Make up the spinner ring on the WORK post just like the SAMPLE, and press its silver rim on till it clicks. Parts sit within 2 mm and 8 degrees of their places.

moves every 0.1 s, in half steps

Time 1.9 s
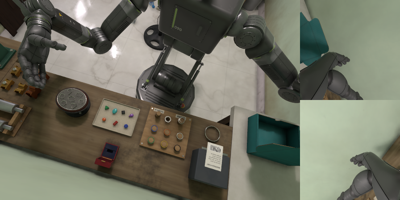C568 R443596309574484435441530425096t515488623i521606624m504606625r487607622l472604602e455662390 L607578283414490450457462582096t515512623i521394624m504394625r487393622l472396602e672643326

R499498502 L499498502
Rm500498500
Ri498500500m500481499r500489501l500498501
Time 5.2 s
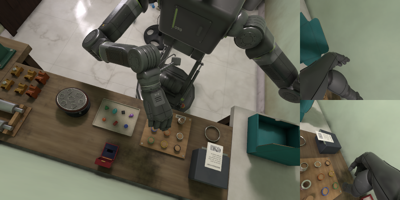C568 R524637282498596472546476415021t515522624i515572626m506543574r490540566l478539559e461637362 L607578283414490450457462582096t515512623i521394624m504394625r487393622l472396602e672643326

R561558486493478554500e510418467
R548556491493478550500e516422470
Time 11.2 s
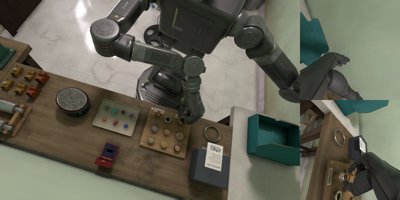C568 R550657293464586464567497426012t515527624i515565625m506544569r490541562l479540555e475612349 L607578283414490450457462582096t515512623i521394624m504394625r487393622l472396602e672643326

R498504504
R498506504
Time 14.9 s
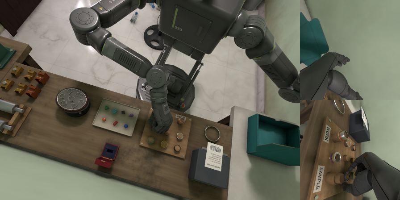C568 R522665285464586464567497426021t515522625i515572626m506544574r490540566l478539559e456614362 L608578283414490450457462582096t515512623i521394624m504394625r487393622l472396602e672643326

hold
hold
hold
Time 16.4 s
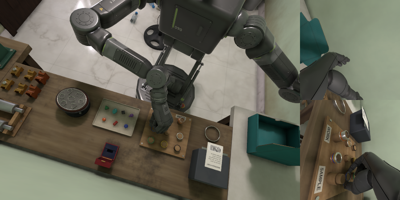C568 R522666285464586464567497426012t515528625i515566626m506544574r490540566l478539559e456614362 L607578283414490450457462582096t515512623i521394624m504394625r487393622l472396602e672643326

Rt500505499i500495499m500500497r500500497
Rm500500497l500500497
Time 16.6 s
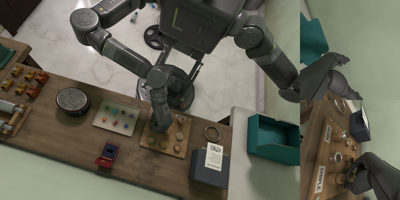C568 R522666285464586464567497426012t515528625i515566626m506544571r490540564l479539558e456614362 L607578283414490450457462582096t515512623i521394624m504394625r487393622l472396602e672643326

Rm500500497r500500497
Rl500501498
Rm500500498r500501498
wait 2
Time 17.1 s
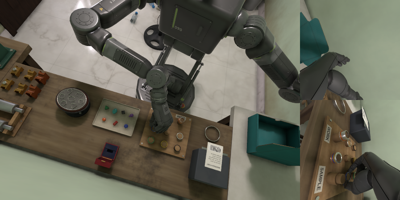C568 R522666285464586464567497426012t515528625i515565626m506544569r490541561l479540555e456614362 L607578283414490450457462582096t515512623i521394624m504394625r487393622l472396602e672643326

R499492502
R501484503
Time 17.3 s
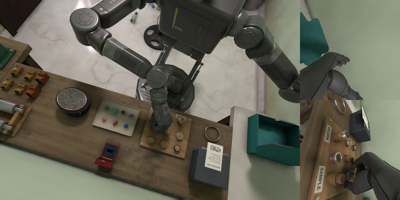C568 R522665285464586464567497426012t515528625i515566626m506544569r490541561l479540555e456614362 L607578283414490450457462582096t515512623i521394624m504394625r487393622l472396602e672643326

R510470507
R526460510
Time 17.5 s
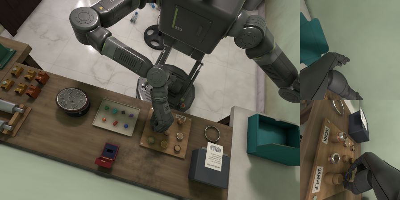C568 R523663286464586464567497426012t515528625i515566626m506544569r490541561l479540555e457613361 L607578283414490450457462582096t515512623i521394624m504394625r487393622l472396602e672643326

R550458516
R572462521
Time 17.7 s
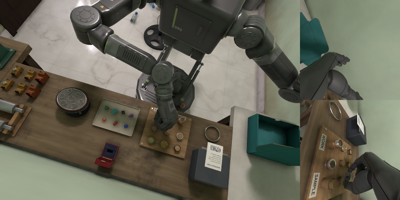C568 R528659287464586464567497426012t515528625i515566626m506544569r490541561l479540555e459610359 L607578283414490450457462582096t515512623i521394624m504394625r487393622l472396602e672643326

R584472527
R587484526
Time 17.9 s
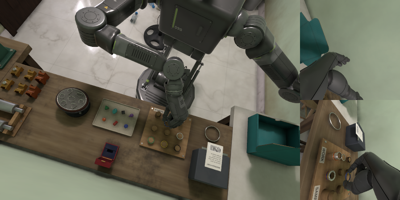C568 R536656289464586465567498426012t515528625i515566626m506544569r490541561l479540555e465608355 L608578283414490450457462582096t515512623i521394624m504394625r487393622l472396602e672643326

R575496523
R557504519
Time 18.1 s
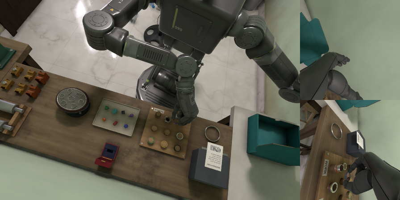C568 R543655291464586464567497426012t515528625i515566626m506544569r490541561l479540555e471607351 L608578283414490450457462582096t515512623i521394624m504394625r487393622l472396602e672643326

R535508514
R516508507
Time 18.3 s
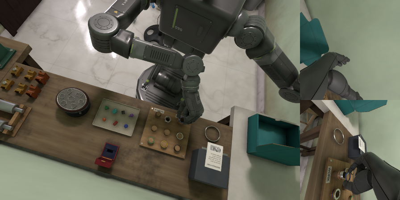C568 R549656293464586464567498426012t515528625i515566626m506544569r490541561l479540555e474608350 L608578283414490450457462582096t515512623i521394624m504394625r487393622l472396602e672643326

R505506504501500498500
hold
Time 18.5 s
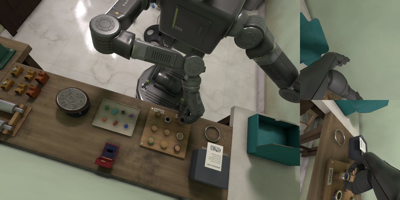C568 R550657293464587465567497426012t515528625i515566626m506544569r490541561l479540555e475608349 L607578283414490450457462582096t515512623i521394624m504394625r487393622l472396602e672643326

hold
hold
R498498499
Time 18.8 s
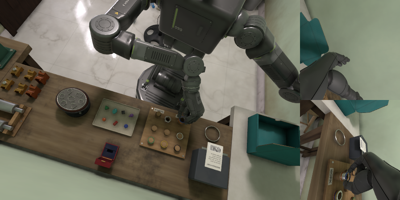C568 R550657293465587465567497426012t515528625i515566626m506544569r490541561l479540555e474609349 L607578283414490450457462582096t515512623i521394624m504394625r487393622l472396602e672643326

R498502499
R497506501
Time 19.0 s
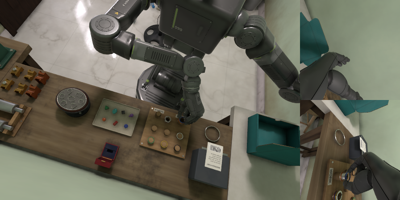C568 R550658293465587465567497426012t515528625i515566626m506544569r490541561l479540555e474609349 L607578283414490450457462582096t515512623i521394624m504394625r487393622l472396602e672643326

R499506502
R499504502
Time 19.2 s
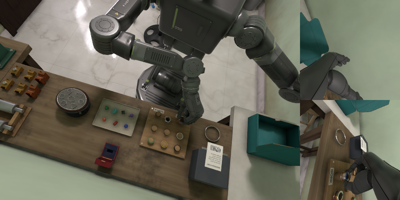C568 R550658293465587465567497426012t515528625i515566626m506544569r490541561l479540555e474609349 L607578283414490450457462582096t515512623i521394624m504394625r487393622l472396602e672643326

hold
hold
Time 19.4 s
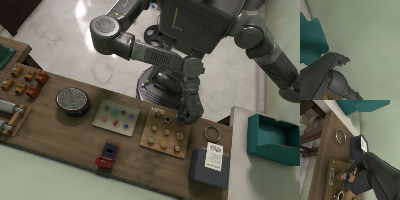C568 R550659293465587465567497426012t515528625i515566626m506544569r490541561l479540555e474609349 L607578283414490450457462582096t515512623i521394624m504394625r487393622l472396602e672643326

hold
R498498504
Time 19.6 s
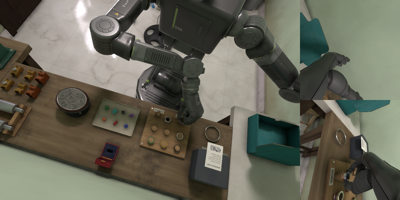C568 R550659293465587465567497426012t515528625i515566626m506544569r490541561l479540555e474609349 L607578283414490450457462582096t515512623i521394624m504394625r487393622l472396602e672643326

R500498504
hold
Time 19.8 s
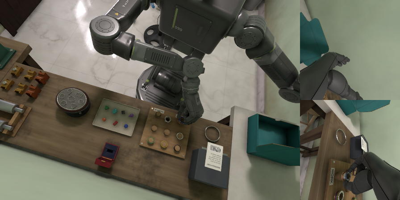C568 R550659293465587465567497426012t515528625i515566626m506544569r490541561l479540555e474610349 L607578283414490450457462582096t515512623i521394624m504394625r487393622l472396602e672643326

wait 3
Rt500504499m500500501r500500501
hold
hold
R499500502t500505499
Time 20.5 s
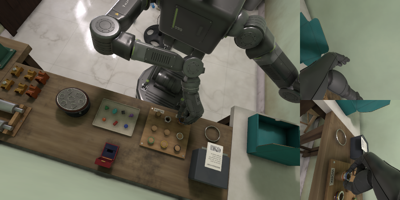C568 R550659293465587465567497426012t515528625i515566626m507544569r490541562l479540555e474609349 L607578283414490450457462582096t515512623i521394624m504394625r487393622l472396602e672643326

R499504502m500500499r499500499
R499506502
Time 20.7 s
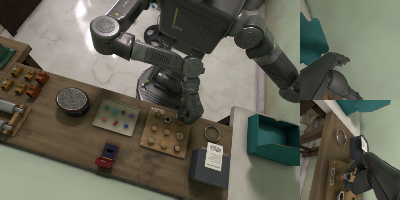C568 R550659293465587465567497426012t515528625i515566626m507544569r490541562l479540555e475610349 L607578283414490450457462582096t515512623i521394624m504394625r487393622l472396602e672643326

R499506502
hold
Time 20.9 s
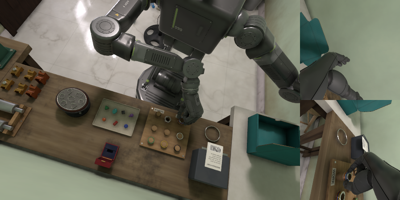C568 R550660293465587465567497426012t514528625i515566626m507544569r490541561l479540555e475610349 L607578283414490450457462582096t515512623i521394624m504394625r487393622l472396602e672643326

hold
hold
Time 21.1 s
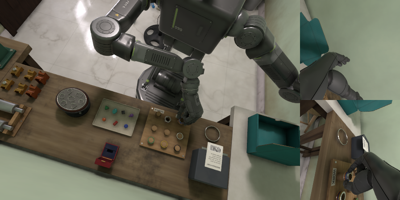C568 R550660293465587465567497426012t514528625i515566626m507544569r490541561l479540555e475610349 L607578283414490450457462582096t515512623i521394624m504394625r487393622l472396602e672643326

hold
Rt500502499i500498499
Rt500501500i500499500
Rt500499500i500501500
Rt500498500i500502500
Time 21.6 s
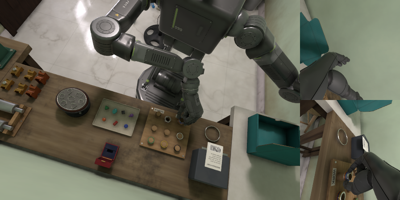C568 R550660293465587465567497426013t514527625i515566626m507544568r490541561l479540555e475610349 L607578283414490450457462582096t515512623i521394624m504394625r487393622l472396602e672643326

Rt500498500i500502500
Rt500497500i500503500
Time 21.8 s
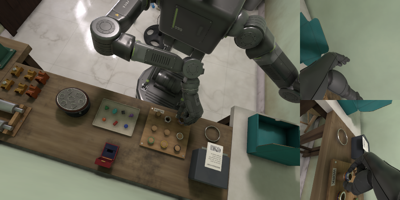C568 R550660293465587465567497426015t514526625i515568626m507544568r490541561l479540555e475610349 L607578283414490450457462582096t515512623i521394624m504394625r487393622l472396602e672643326

Rt500495500i500505500m500500502r500500502l500500501
Rt501496500i500504500m500499503l500500502
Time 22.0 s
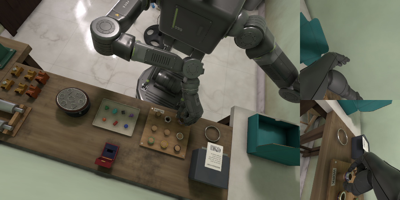C568 R550660293465587465567497426018t514524625i515570626m507544569r490541561l478540555e475610349 L607578283414490450457462582096t515512623i521394624m504394625r487393622l472396602e672643326

Ri500502500m500499504
Rm500500504r500500502l500500502
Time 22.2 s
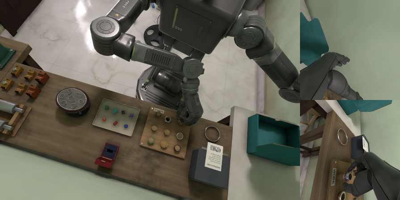C568 R550660293465587465567497426021t515522625i515572626m507543571r490541563l478540557e475610349 L607578283414490450457462582096t515512623i521394624m504394625r487393622l472396602e672643326

R497496501r500500502
R495488498499500502500r500500502
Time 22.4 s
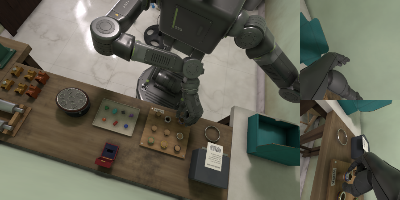C568 R550660293465587465567497426021t515522625i515572626m507543574r490541564l478540558e475610349 L607578283414490450457462582096t515512623i521394624m504394625r487393622l472396602e672643326

R487484490l501499501
R478484475r500499501
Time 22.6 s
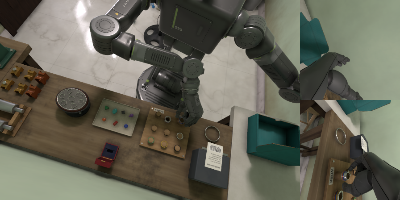C568 R549659292464586465567498426021t515522625i515572626m507544574r490541565l478540558e474609349 L607578283414490450457462582096t515512623i521394624m504394625r487393622l472396602e672643326

R464492458
R454502442497500501500l500499501
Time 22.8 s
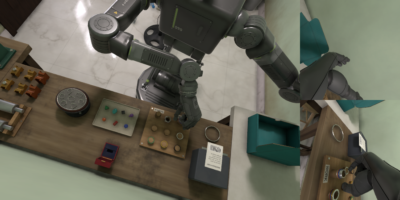C568 R546658287464586465567498426021t515522625i515572626m507544574r490540566l479539559e473609350 L608578283414490450457462582096t515512623i521394624m504394625r487393622l472396602e672643326

R446514436
R446520436499500502500
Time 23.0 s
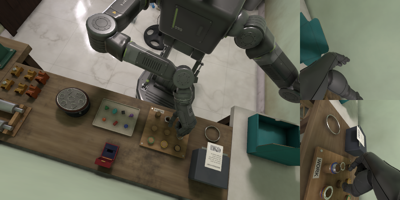C568 R540659280463586464567498426021t515522625i515572626m507544574r490540566l478539559e471609351 L607578283414490450457462582096t515512623i521394624m504394625r487393622l472396602e672643326

R453522444499500502500e497522501
R464524458497500503500
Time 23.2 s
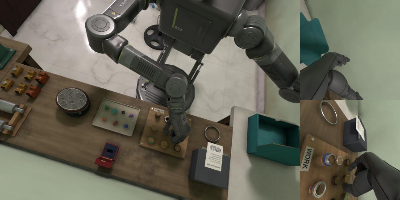C568 R535662274463586464567498426021t515522625i515572626m507544574r490540566l478539560e471611351 L607578283414490450457462582096t515512623i521394624m504394625r487393622l472396602e672643326

R476520471
R487514485
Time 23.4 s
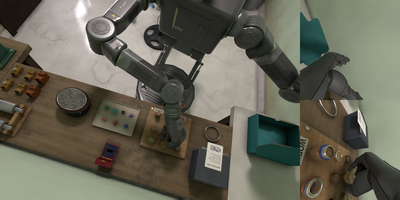C568 R532664270462585463567498426021t515522625i515572626m507544574r490540566l478539560e470613351 L607578282414490450457462582096t515512623i521394624m504394625r487393622l472396602e672643326

R495506496
R497502501
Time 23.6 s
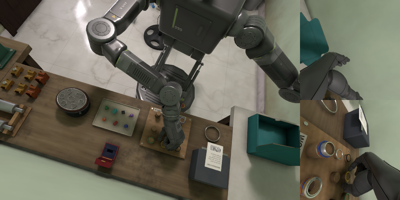C568 R532666269462585463567498426021t515522625i515572626m507544574r490540566l478539560e471614351 L607578283414490450457462582096t515512623i521394624m504394625r487393622l472396602e672643326

hold
hold
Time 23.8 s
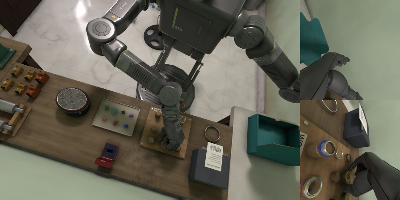C568 R532666269462585463567498426021t515522625i515572626m507544574r490540566l478539560e470614351 L607578283414490450457462582096t515512623i521394624m504394625r487393622l472396602e672643326

hold
R501496503t500506500i500494500
hold
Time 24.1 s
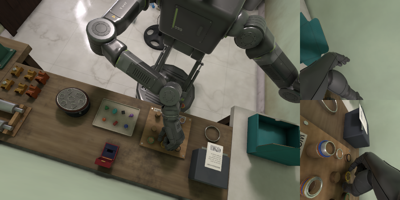C568 R532666269462585463567498426017t515524625i515569626m507544574r490540566l478539560e470614351 L607578283414490450457462582096t515512623i521394624m504394625r487393622l472396602e672643326

Ri500494500
R500496504i500497499
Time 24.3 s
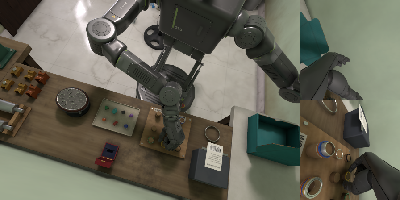C568 R532666269462585463567498426013t515527625i515567626m507544574r490540566l478539560e471614351 L607578283414490450457462582096t515512623i521394624m504394625r487393622l472396602e672643326

Rt500504499i500494499m500500498r500501498l501501498
Rm500500497r500500497
